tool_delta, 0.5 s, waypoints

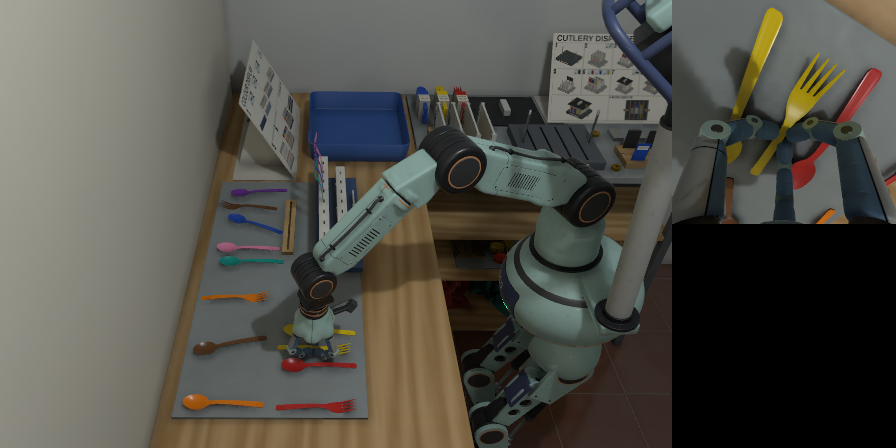R -28 1116 870, 0 100 5, -7 5 -100, 9, tips 0 -14 133, 9 6 132, -10 7 131. Base. Camera 1973, 1 65 76, 100 -2 0

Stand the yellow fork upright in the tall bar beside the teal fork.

R500500496500500501491t500506496i495496496m505496496 B501500500
